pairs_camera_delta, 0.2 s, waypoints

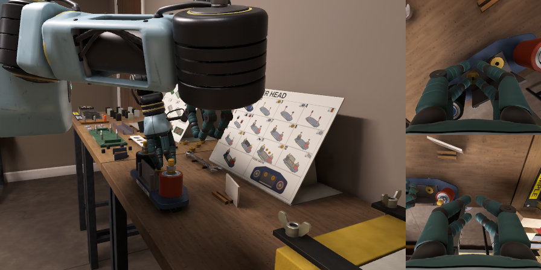R 9 -7 637, -3 98 22, 51 20 -84, 6, tips 19 -11 131, 19 11 131, -19 11 131, -19 -11 131. L -101 74 854, 19 96 18, -9 20 -98, 7, tips 19 12 131, 19 -11 131, -19 -11 131, -19 11 131. Base. Camera 334, 3 -98 -21

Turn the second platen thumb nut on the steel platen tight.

R: position x=+0 y=+0 z=+0 grip=+1 thumb thumb_x=+0 thumb_y=+0 thumb_z=+0 index index_x=+0 index_y=+1 index_z=+0 middle middle_x=+0 middle_y=+0 middle_z=+1 ring ring_x=+0 ring_y=+0 ring_z=+0 | L: position x=-2 y=-2 z=+10 rotation rx=+0.7 ry=-38.6 rz=-5.7 grip=+1 thumb thumb_x=+0 thumb_y=+0 thumb_z=+0 index index_x=+0 index_y=+0 index_z=+0 middle middle_x=+0 middle_y=+0 middle_z=+0 ring ring_x=+0 ring_y=+0 ring_z=+0
